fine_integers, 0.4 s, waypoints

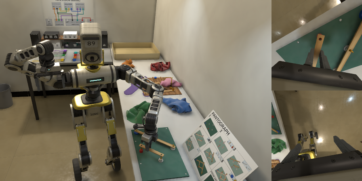R 330 -269 422, 0 0 -100, 0 -100 0, 110. L 563 202 67, 0 0 -100, -62 78 0, 19. Base. Camera 1392 -243 999, -80 33 -51, 36 93 5
32989,-26911,42202,-31415,-5,1,11000,56329,20178,6700,-10321,29663,6,1898,0,0,0

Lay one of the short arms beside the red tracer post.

32895,-26933,42212,-31421,2,9,11000,56242,20316,6396,-10319,29648,-7,0,0,0,-1
